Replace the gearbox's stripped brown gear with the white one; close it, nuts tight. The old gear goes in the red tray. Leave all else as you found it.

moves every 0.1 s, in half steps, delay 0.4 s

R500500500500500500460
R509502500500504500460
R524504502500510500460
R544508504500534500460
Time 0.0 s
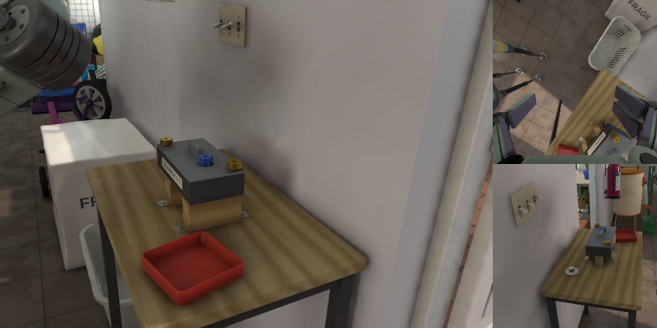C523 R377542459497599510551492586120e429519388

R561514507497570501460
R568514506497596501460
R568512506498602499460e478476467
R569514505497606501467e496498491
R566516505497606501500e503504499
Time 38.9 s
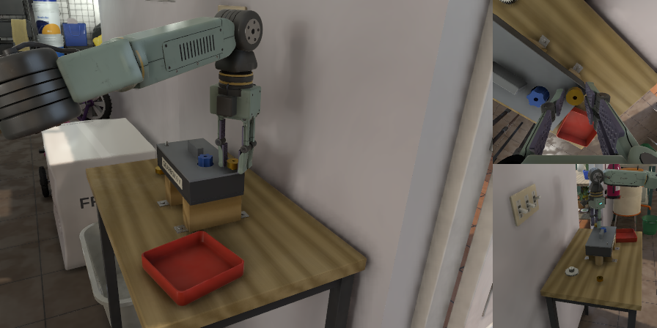C523 R493576435500600500579500438035e431530371

R500500500500620500500
R500500500500618500500e502502501
R500498500500618500500e500508496
R500500500500616500500
R500502500500620500500e501502498
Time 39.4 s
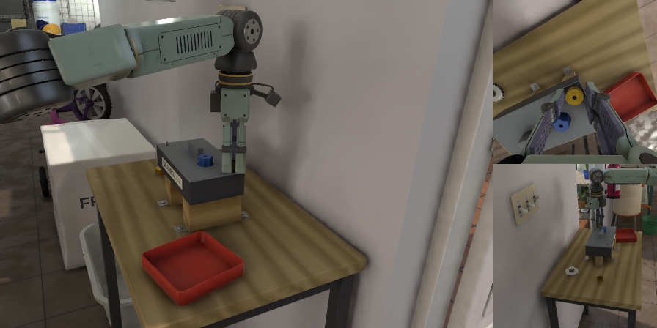C523 R493576435500600500479500402035e430526372

R500500500500620500500
R501500498500620500500
R500500500500600500487e494488503
R500500500500520500500
R500500500500430500500
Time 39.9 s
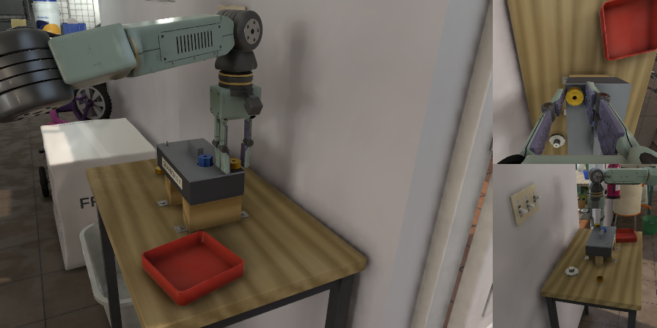C523 R493576435500600500403500477035e430527372

R500500500500390500500
R499500502500382500500
R499500502500384500494
R499500502500380500500
R497500501500380500500
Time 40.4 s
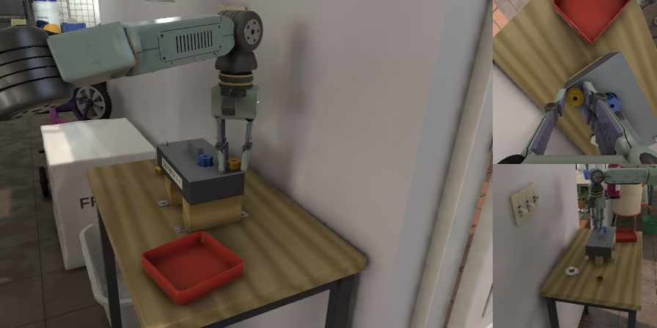C523 R493576434500600500400500504028e429526372

R498500499500380500500
R498500499500380500500
R498500499500382500500
R498500499500382500500
R498500499500384500500
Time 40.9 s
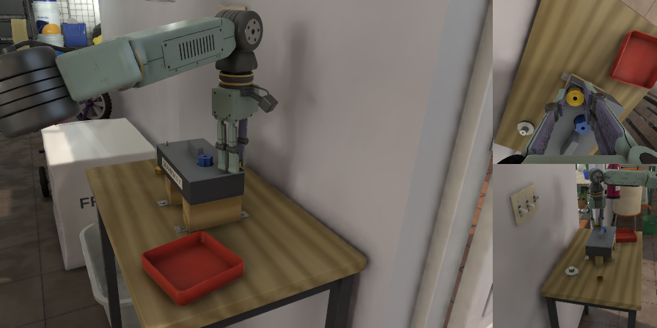C523 R493576435500600500463500407027e432532371

R499500497500382500500
R499500497500380500500
R499500497500382500500
R499500497498382499500
R499500497498380499500e500498500
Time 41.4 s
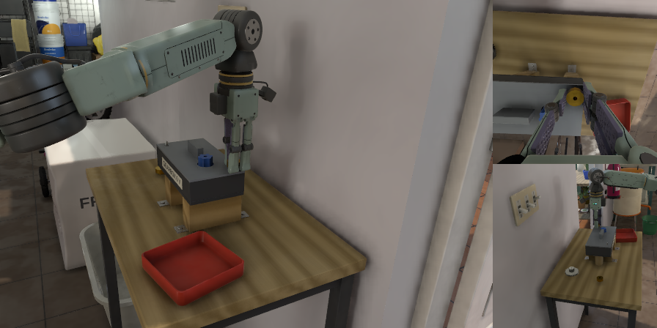C523 R493576435500600500568500426027e433536371

R502500497498380499500
R502500497498380499500
R502500497500384500500
R502500497500384500500
R503500499498382499500e494484499
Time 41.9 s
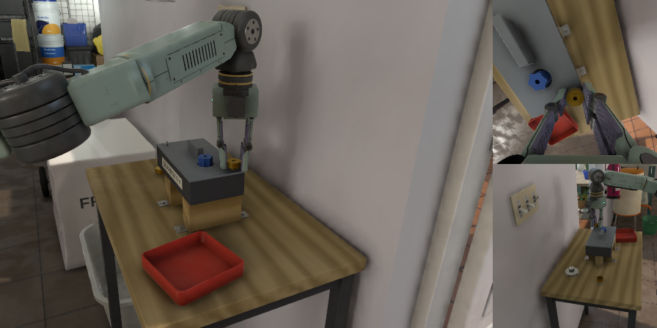C523 R493576435500600500598500518027e434538371

R503500499498382499500
R503500499500382500500
R503500499500382500500
R503500499501392498500
R502500501501430498500
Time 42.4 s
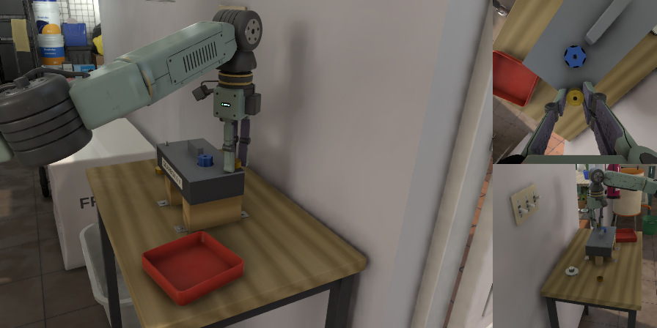C523 R493576435500600500515500599027e434538371

R502500501501474498500
hold
hold
R502500501500550500510
R502500501500600500508
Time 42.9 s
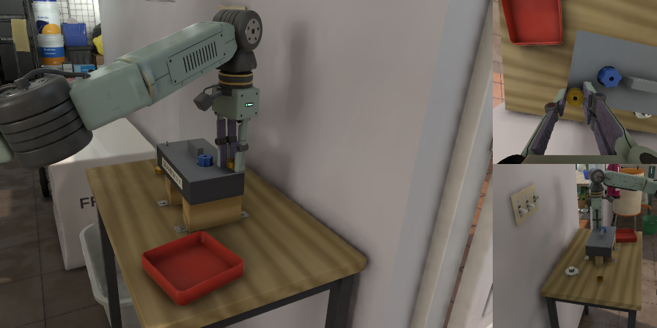C523 R493576434500600500435500576027e434540371

R502500501501620498500
R502500501501622498500
R502500501500622500500
R500500500500622500500e493478500
R500498500500620500500
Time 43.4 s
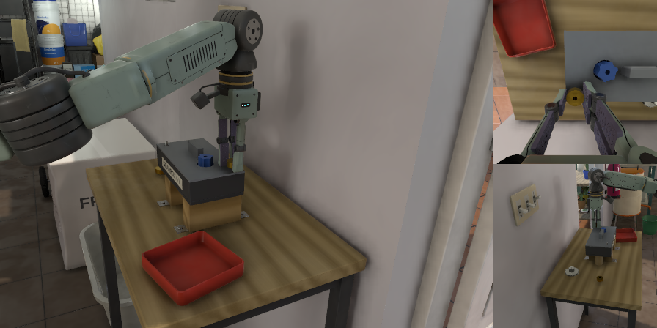C523 R493576435499600500475500597027e434538371

R500498500500620500500
R500500500500620500500
R500502500500618500500
R500500500500618500500
R500500500500620500500
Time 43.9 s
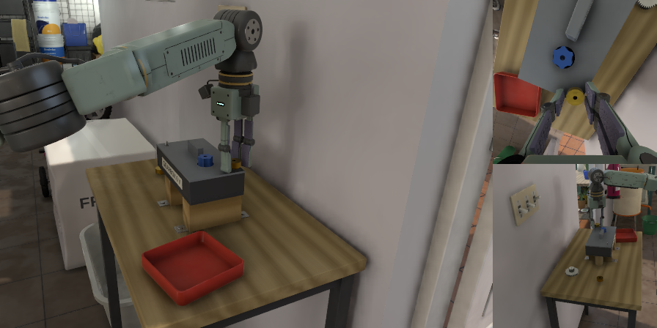C523 R493576435500600500577500563035e432534371

R500500500500618500500
R500500500501618498500
R500500500500618500500
R500498500500618500500e498496499
R500500500500616500500
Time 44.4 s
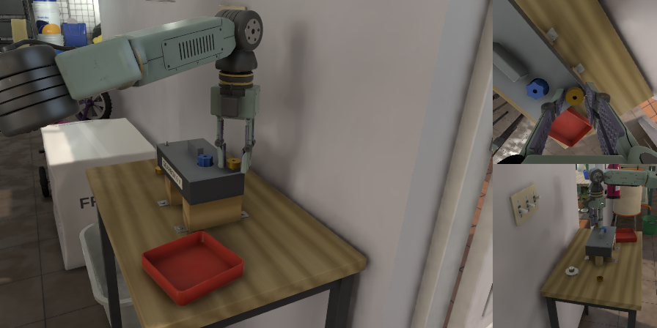C523 R493576435500600500590500457035e431529372

R500502500500616500500
R500500500500618500500e501504498
R500498500500618500500
R501500498500616500500e499504497
R500498500500618500500e501506498
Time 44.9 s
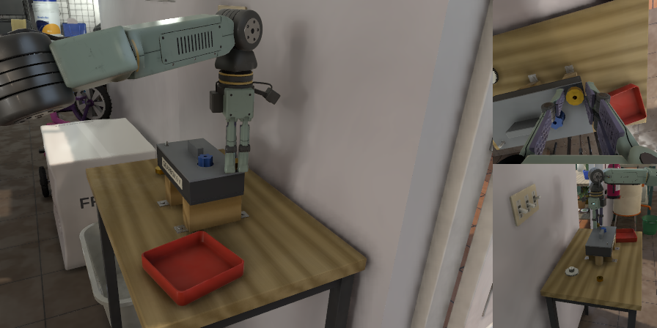C523 R493576435500600500501500400035e429526372

R500500500500620500500
R500500500500618500500
R500500500500620500500
R500500500500604500487
R500500500500520500500
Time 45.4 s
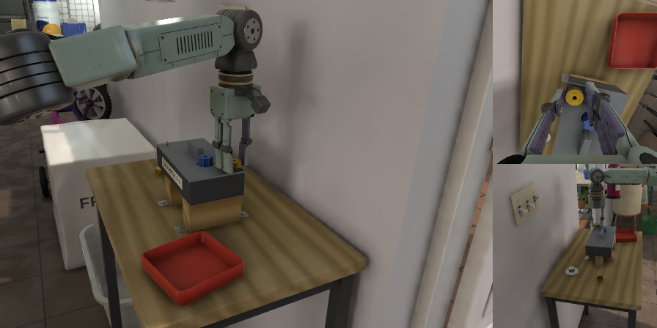C523 R493576435500600500411500455035e430527372

R500500500500428500500
R500502500500390500500
R500502500500382500500
R500502500500380500500
R500502500500382500494
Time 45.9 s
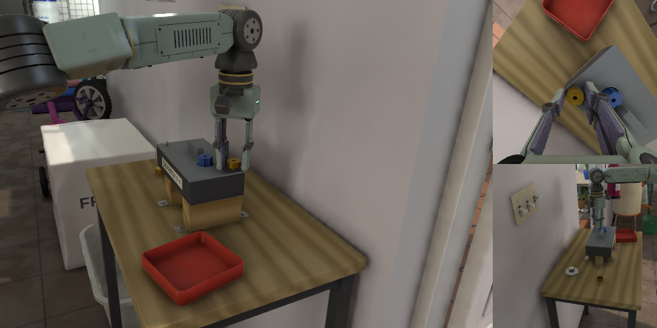C523 R493576435500600500403500523031e428523372

R500502500500382500500
R500502500500380500500
R500500500500382500500
R500500500500382500500
R501502498500384500500
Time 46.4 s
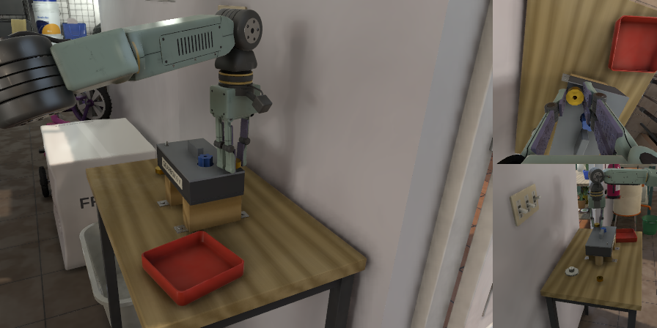C523 R493576435500600500443500418027e431530371

R500502500500382500500
R500502500500382500500
R500502500500382500500
R501502498500384500500
R501502498500380500500
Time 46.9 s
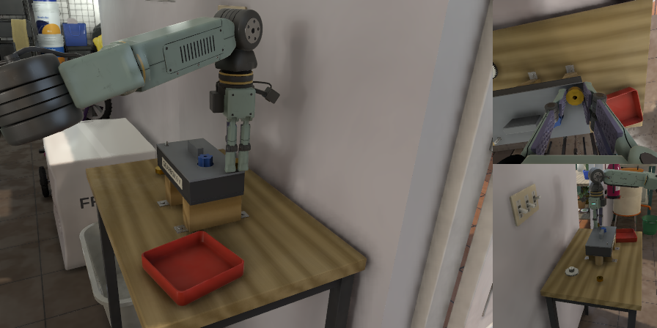C523 R493576435500600500550500413027e432534371

R501500498500382500500
R500500500500382500500
R500502500500380500500e497494498
R501502498500380500500
R501502498500382500500
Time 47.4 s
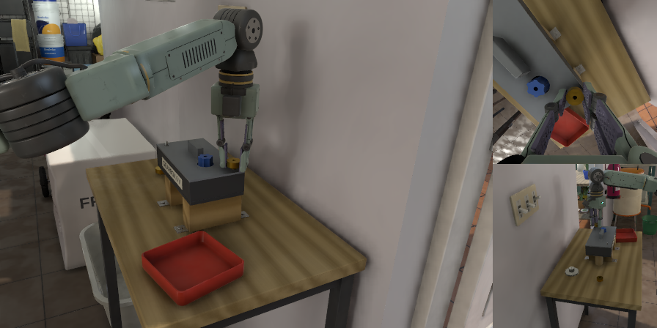C523 R493576435500600500600500496027e433537371

R501502498500380500500
R500502500500382500500e498500496
R500502500500384500500e495488497
R500500500500382500500
R501500498500398500510
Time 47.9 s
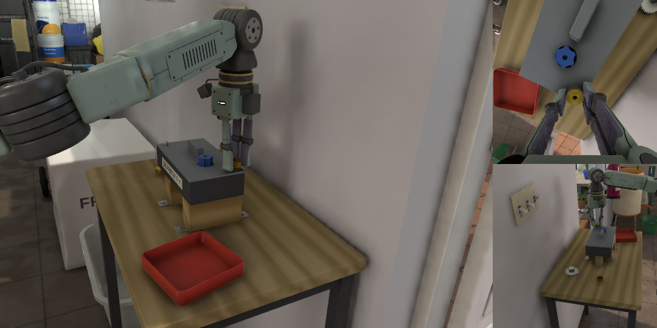C523 R493576435500600500547500588027e434538371

R500502500500478500507
R500502500500564500500
R500500500500604500500
R500498500500608500500
R500498500500610500500
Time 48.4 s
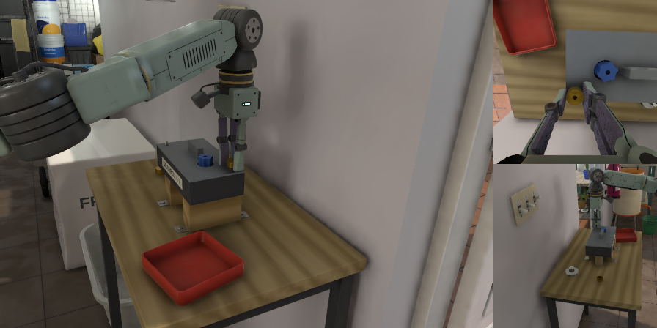C523 R493576435500600500444500583030e434538371

R500500500500610500500
R500500500501610498500
R500500500501610498500
R500500500500612500500
R500500500502612501500
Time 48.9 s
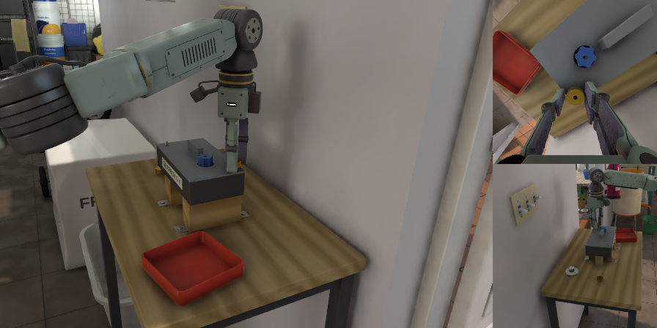C523 R493576435500600500535500593034e433535371

R500500500500610500500
R500500500500610500500
R500500500500610500500e490478501
R500500500500604500488
R500500500500564500500
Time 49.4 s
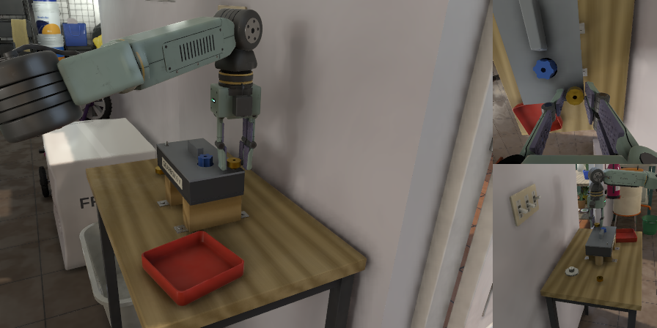C523 R493576435500600500599500516034e431531371

hold
R500500500
hold
hold
R501500498500500500494
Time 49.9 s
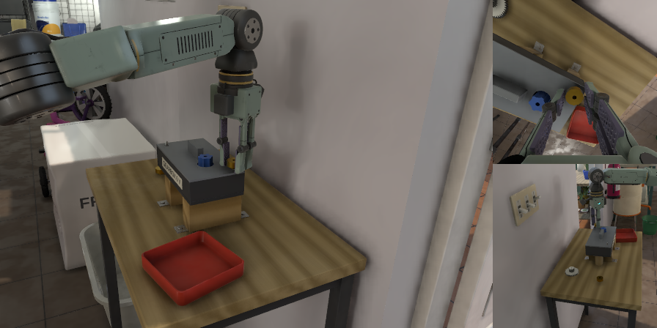C523 R493576435500600500580500440028e430527372

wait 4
R501498498500454500500
R501498498500408500500
R501498498501390498500
R501498498500388500500
R501498498500388500500
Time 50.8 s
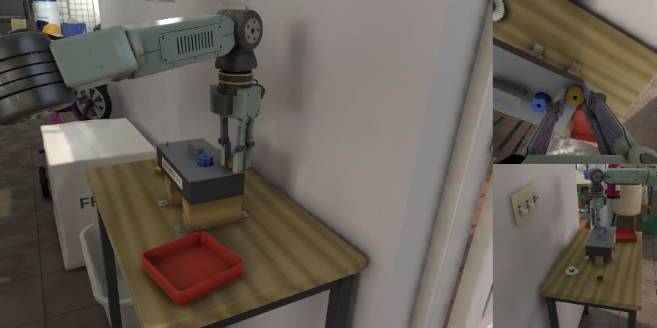C523 R493576435500600500582500443027e430528372

R500498500500390500500
R500496500500390500500
R500496500500392500500
R500496500500388500500
R500496500500388500500
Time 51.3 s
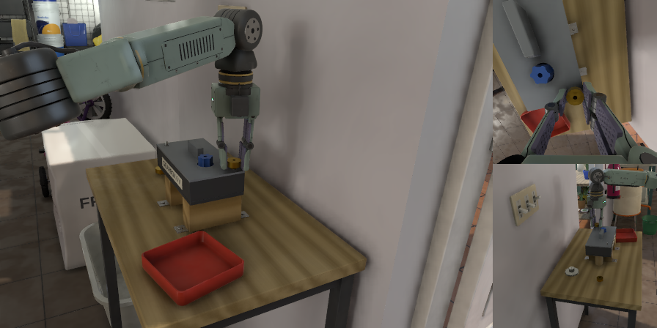C523 R493576435500600500591500542027e432533371

R500496500500388500500
R500496500500390500500
R500496500500390500500
R500494500500400500500
R498494499500436500500
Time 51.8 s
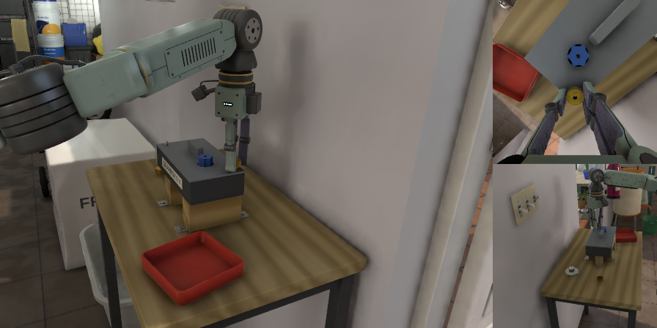C523 R493576435500600500509500600027e433537371

R498494499500476500500
hold
hold
R498496499
R498498499500500500510
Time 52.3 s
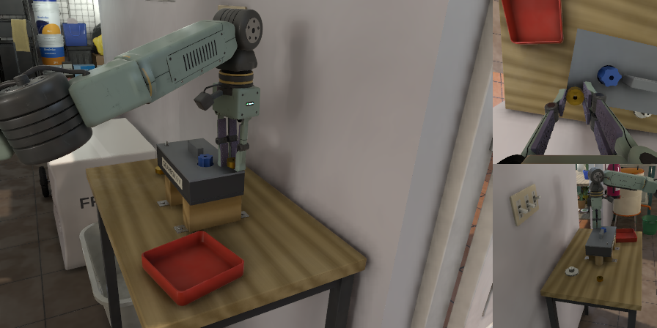C523 R493576435500600500435500576027e434539371

hold
R500500500
hold
R500502500500508500500
R500500500500548500500
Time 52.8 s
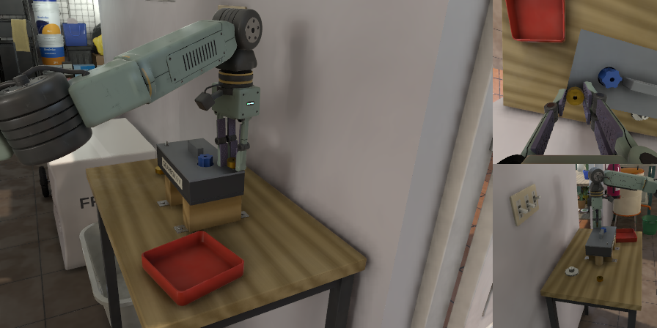C523 R493575435500600500434500575034e434539371

R500500500500588500500
R500500500500606500500
R500500500500612500500
R500500500500612500500
R500500500500608500500
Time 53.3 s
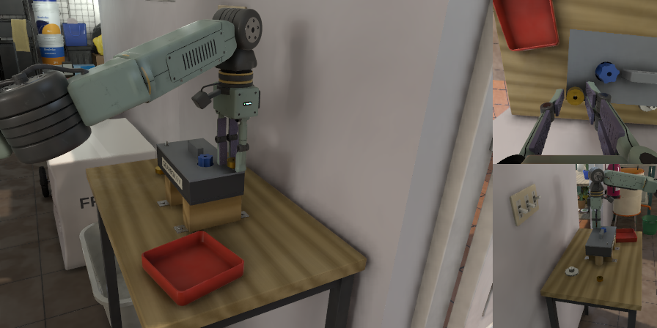C523 R493576435500600500463500593037e434538371

R500500500500610500500
R500500500500610500500e491478500
R500500500500612500500
R500498500500610500500
R500500500501610498500
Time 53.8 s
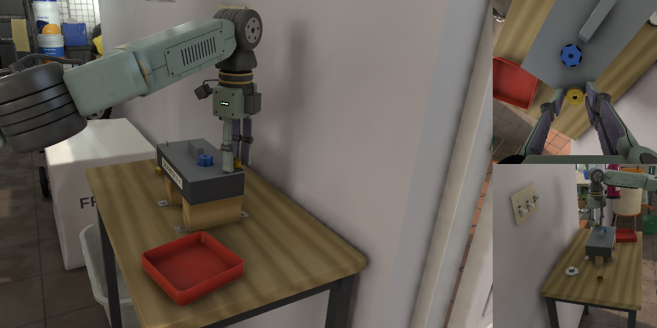C523 R493576435500600500562500578037e433535371

R500500500501610498500
R498500499502612501500
R500500500502610501500
R500500500500610500500
R500500500500604500500e500500500
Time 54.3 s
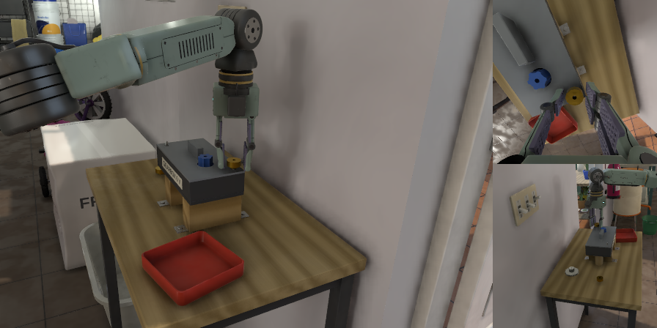C523 R493576435500600500599500485037e431529371

R500500500500564500500
hold
hold
R500500500500500500485
R500500500
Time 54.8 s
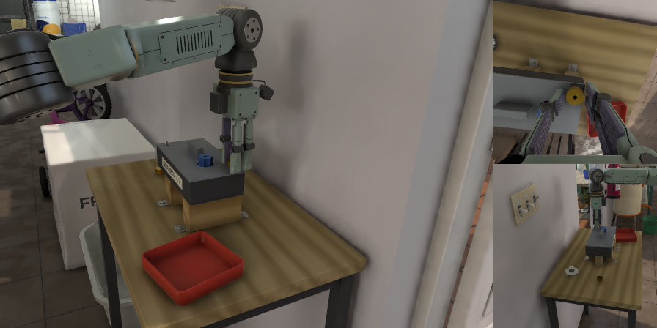C523 R493576435500600500549500413037e430528371

hold
hold
hold
hold
R501500498500500500494
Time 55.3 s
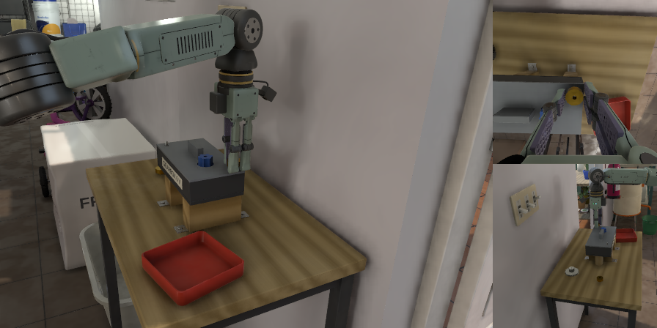C523 R493576435500600500548500412028e430527372

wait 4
R501500498500452500500
R501498498500406500500
R501498498500392500500
R501498498500390500500
R501498498500390500500
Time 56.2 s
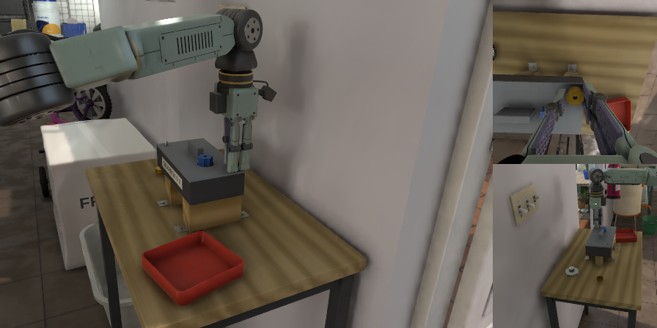C523 R493576435500600500552500415027e430527372

R501498498500392500500
R500498500500390500500
R500498500500390500500
R500498500500390500500
R500500500500388500500
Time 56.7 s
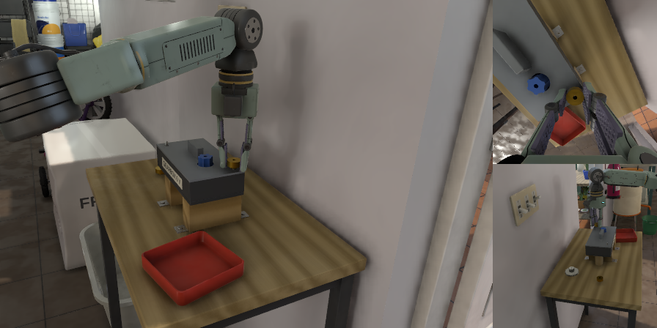C523 R493576435500600500599500512027e432533371

R500500500500392500500
R500498500500390500500
R500498500500390500500
R500498500500390500500
R500500500500392500500
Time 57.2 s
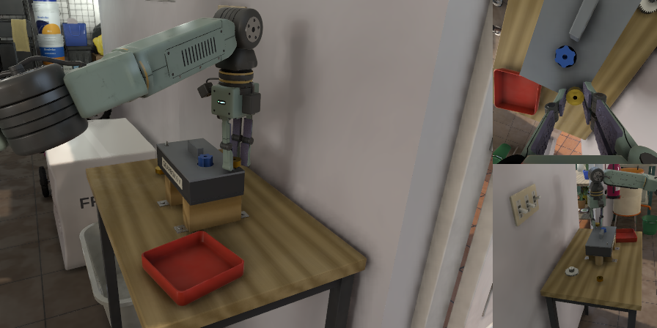C523 R493575435500600500539500592027e433537371

R500500500500398500500
R500498500500436500500
hold
R500500500
R500500500500500500500
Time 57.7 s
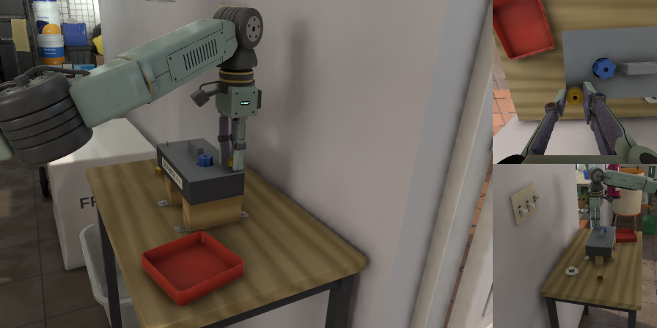C523 R493575435500600500442500581027e434540371

hold
R500498500
R498486499
R494470503500504500500
R469460514500518500500
R440456528500534500500
R414470541500554500500
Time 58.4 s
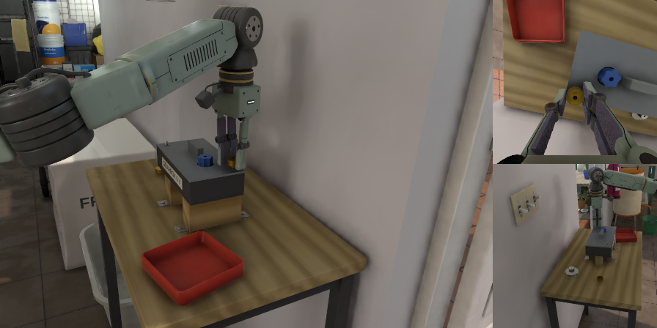C523 R493575435500600500434500575027e434539372

R395490551500572500500
R389504554499578502500
R389512554501580503500
R386518555503582502500
R390524552502582501500
